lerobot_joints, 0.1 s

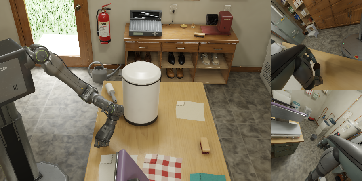R joints 67 58 85 54 -115 13, 689 -496 1487, 0 0 -100, 100 0 0, 114, tips 18 -13 147, 25 124 148, 5 125 149, -15 125 145, -33 123 122. L joints 14 32 96 -112 97 112, 525 358 938, -1 4 -100, -13 99 4, 14, tips 21 -34 128, 21 -77 129, 8 -53 76, -12 -50 68, -26 -49 61. Torso joints 908. Camera 1510 -324 2253, -57 55 -60, 69 72 1
{"right_j1.pos": 66.9, "right_j2.pos": 58.0, "right_j3.pos": 85.1, "right_j4.pos": 54.3, "right_j5.pos": -114.9, "right_j6.pos": 13.4, "right_grip.pos": 100, "right_thumb_x.pos": 17.7, "right_thumb_y.pos": -12.7, "right_thumb_z.pos": 147.0, "right_index_x.pos": 25.1, "right_index_y.pos": 124.1, "right_index_z.pos": 148.4, "right_middle_x.pos": 4.7, "right_middle_y.pos": 124.6, "right_middle_z.pos": 149.1, "right_ring_x.pos": -14.9, "right_ring_y.pos": 125.1, "right_ring_z.pos": 144.7, "right_little_x.pos": -33.4, "right_little_y.pos": 122.9, "right_little_z.pos": 122.4, "left_j1.pos": 14.1, "left_j2.pos": 32.3, "left_j3.pos": 95.6, "left_j4.pos": -112.5, "left_j5.pos": 96.6, "left_j6.pos": 112.4, "left_grip.pos": 12, "left_thumb_x.pos": 20.9, "left_thumb_y.pos": -33.6, "left_thumb_z.pos": 128.0, "left_index_x.pos": 20.7, "left_index_y.pos": -77.1, "left_index_z.pos": 129.3, "left_middle_x.pos": 7.8, "left_middle_y.pos": -53.0, "left_middle_z.pos": 75.8, "left_ring_x.pos": -12.3, "left_ring_y.pos": -50.0, "left_ring_z.pos": 67.7, "left_little_x.pos": -26.0, "left_little_y.pos": -49.5, "left_little_z.pos": 61.5, "t1.pos": 908.4}

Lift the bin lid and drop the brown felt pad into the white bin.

{"right_j1.pos": 66.9, "right_j2.pos": 58.0, "right_j3.pos": 85.2, "right_j4.pos": 54.3, "right_j5.pos": -114.9, "right_j6.pos": 13.5, "right_grip.pos": 100, "right_thumb_x.pos": 17.7, "right_thumb_y.pos": -12.6, "right_thumb_z.pos": 147.0, "right_index_x.pos": 25.1, "right_index_y.pos": 124.1, "right_index_z.pos": 148.4, "right_middle_x.pos": 4.7, "right_middle_y.pos": 124.6, "right_middle_z.pos": 149.1, "right_ring_x.pos": -14.9, "right_ring_y.pos": 125.1, "right_ring_z.pos": 144.7, "right_little_x.pos": -33.4, "right_little_y.pos": 122.9, "right_little_z.pos": 122.4, "left_j1.pos": 12.6, "left_j2.pos": 35.2, "left_j3.pos": 100.7, "left_j4.pos": -106.1, "left_j5.pos": 94.5, "left_j6.pos": 117.0, "left_grip.pos": 0, "left_thumb_x.pos": 20.9, "left_thumb_y.pos": -40.1, "left_thumb_z.pos": 125.4, "left_index_x.pos": 21.7, "left_index_y.pos": -70.8, "left_index_z.pos": 126.8, "left_middle_x.pos": 7.8, "left_middle_y.pos": -53.9, "left_middle_z.pos": 75.1, "left_ring_x.pos": -12.3, "left_ring_y.pos": -50.5, "left_ring_z.pos": 66.7, "left_little_x.pos": -25.7, "left_little_y.pos": -49.5, "left_little_z.pos": 61.0, "t1.pos": 908.5}
